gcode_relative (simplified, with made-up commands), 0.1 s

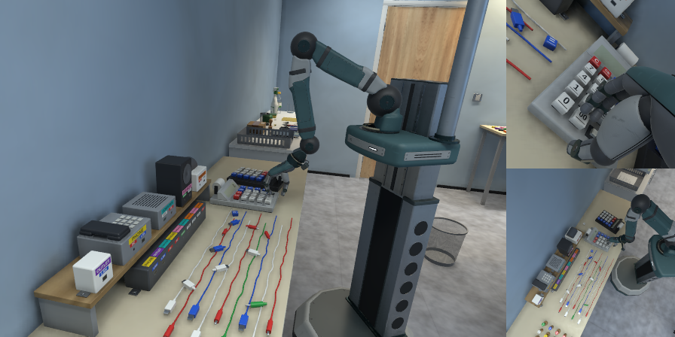R 381 -154 866, 0 0 -100, 88 -47 0, 37, tips 15 21 125, 24 73 126, 6 73 125. Base. Camera 846 963 1373, -29 -90 -32, -96 29 5

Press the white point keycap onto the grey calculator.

G91 G1 X2.3 Y-1.9 Z5.4 A0.0 B0.0 C0.0 S38.0
M100 (thumb) 0.2 -2.4 -0.1
M100 (index) 0.0 2.6 0.1
M100 (middle) 0.0 2.7 0.1
